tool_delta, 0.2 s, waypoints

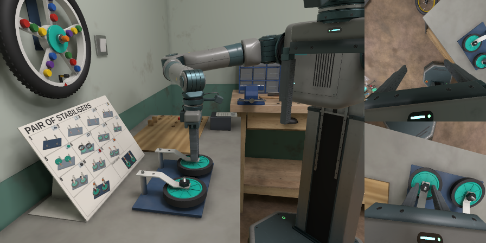R 29 365 787, 0 100 1, -15 1 -99, 42. L 244 138 401, 0 100 0, -72 0 70, 128. Base. Camera 442, -1 29 96, 100 4 0

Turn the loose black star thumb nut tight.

R499499500499500470500 L500500500500500500500 B500500500
